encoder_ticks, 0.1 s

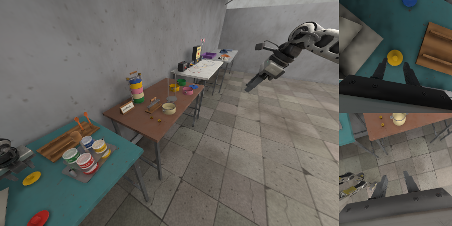R joints 116 69 -104 66 -70 85 -46, 510 -476 349, 32 26 -91, 69 -72 3, 44. L joints 46 62 -53 74 -128 73 70, 491 525 78, 18 31 -93, 85 -52 -1, 44. Torso joints 469. Base. Camera 125 -20 557, 78 -18 -60, -23 -97 0
3367,2830,863,2797,1257,3015,1520,44,2568,2751,1440,2890,594,2882,2846,44,469,0,0,2048

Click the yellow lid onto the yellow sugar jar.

3367,2829,863,2797,1257,3015,1520,44,2554,2734,1436,2854,588,2843,2833,44,469,0,0,2048
